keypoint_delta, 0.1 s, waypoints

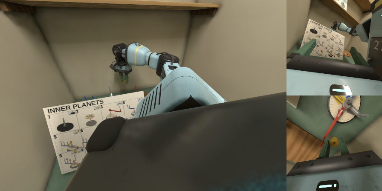R -133 358 659, 2 100 0, -94 2 34, 29. L -183 371 -52, 2 -29 96, 98 -18 -7, 110. Base. Head -80 37. Camera 551, 0 60 80, 100 0 0

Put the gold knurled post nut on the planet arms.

R461500482474501516526500484 L500500500501500500501500500 B500500500 E501500
